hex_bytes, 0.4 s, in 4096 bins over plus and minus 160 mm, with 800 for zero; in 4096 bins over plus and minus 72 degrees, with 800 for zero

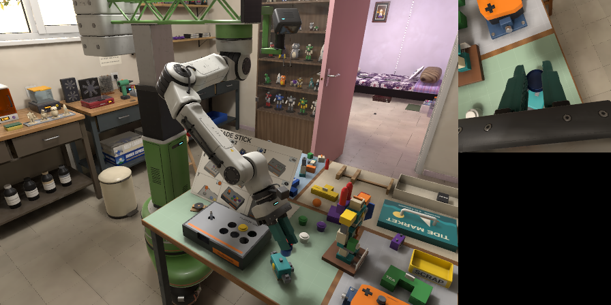R 151 542 573, 43 77 -48, -74 0 -67, 23. Base. Camera 686, 0 43 90, 100 1 0

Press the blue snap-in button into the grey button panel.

4B18F653A7DF805820FF3800800800
